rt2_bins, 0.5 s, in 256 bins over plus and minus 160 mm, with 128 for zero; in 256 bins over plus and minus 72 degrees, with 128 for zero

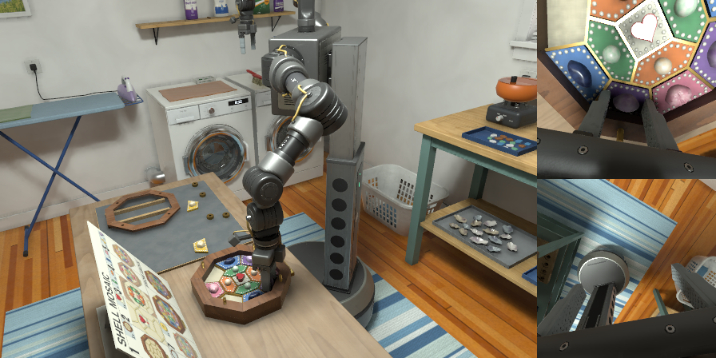R 453 -358 456, 0 0 -100, 0 -100 0, 110. L -60 723 43, -1 0 -100, 8 -100 0, 41. Base. Camera -385 1464 763, 35 -82 -46, -93 -37 -5

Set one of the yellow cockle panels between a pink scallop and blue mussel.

0 128 128 128 128 128 128 0 128 128 146 128 128 129 157 128 128 128
